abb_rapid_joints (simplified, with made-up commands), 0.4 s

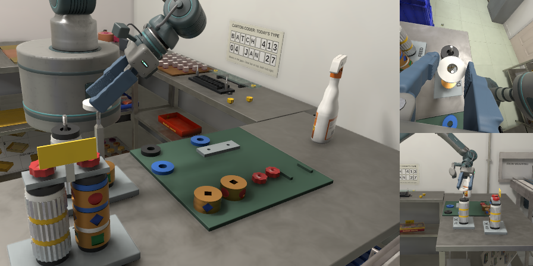R joints 19 48 84 -44 77 -49, 508 -339 225, -51 -54 -67, -77 63 7, 55. Torso joints 249. Camera 1083 -844 477, -48 78 -41, 83 55 7
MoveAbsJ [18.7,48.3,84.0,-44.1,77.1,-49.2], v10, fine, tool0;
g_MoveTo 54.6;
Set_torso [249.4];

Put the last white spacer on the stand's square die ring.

MoveAbsJ [18.6,51.4,84.4,-44.7,74.5,-46.3], v100, fine, tool0;
g_MoveTo 41.4;
